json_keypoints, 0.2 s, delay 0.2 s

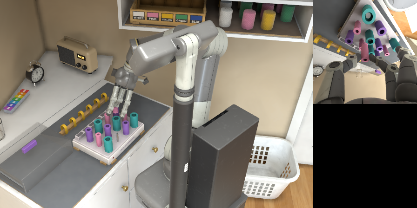R 535 -39 1004, 20 35 -92, -81 58 5, 19, tips 0 -22 176, 30 94 177, 0 20 177, -30 95 177. Base. Camera -505 680 1986, 57 -53 -62, -68 -74 1
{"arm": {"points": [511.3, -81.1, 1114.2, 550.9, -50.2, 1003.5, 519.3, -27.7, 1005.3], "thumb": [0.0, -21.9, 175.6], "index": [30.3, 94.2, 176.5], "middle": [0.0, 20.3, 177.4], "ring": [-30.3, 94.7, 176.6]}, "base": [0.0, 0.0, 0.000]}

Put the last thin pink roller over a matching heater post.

{"arm": {"points": [466.0, -45.4, 1109.1, 486.3, 0.3, 999.3, 463.1, 7.2, 1000.6], "thumb": [0.0, -12.0, 172.2], "index": [30.3, 94.0, 176.7], "middle": [0.0, 5.8, 172.2], "ring": [-30.3, 94.7, 176.7]}, "base": [0.2, 0.0, 0.000]}
